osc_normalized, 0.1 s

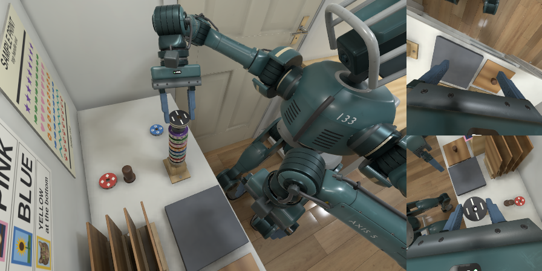R 481 -195 277, 19 50 -84, 94 -35 0, 52. L 435 84 167, 0 0 -100, 0 100 0, 110. Base. Camera 680 88 637, -46 -44 -77, -79 60 13

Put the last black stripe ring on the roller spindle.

[-0.001, 0.004, -0.051, 0.000, 0.000, 0.000, 0.20, 0.000, 0.000, 0.000, 0.000, 0.000, 0.000, -1.00, 0.000, 0.000, 0.000]
